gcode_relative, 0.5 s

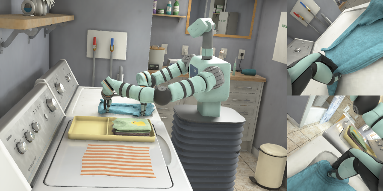R 390 131 -4, 0 -4 -100, 11 99 -4, 0, tips 12 29 106, 16 41 105, 6 42 107. L 590 104 -6, 1 -4 -100, -17 98 -4, 0, tips 14 -35 102, 17 -48 104, 4 -47 104. Base. Camera 578 1731 529, -11 -96 -26, -99 9 8

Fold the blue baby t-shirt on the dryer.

T1 G91 G1 X0.0 Y-4.7 Z13.9 A3.3 B-0.3 C0.0 S0.0
T2 G91 G1 X-0.5 Y-1.6 Z12.5 A2.9 B0.6 C0.0 S0.0
T2 M100 (thumb) 0.1 -1.3 -0.5
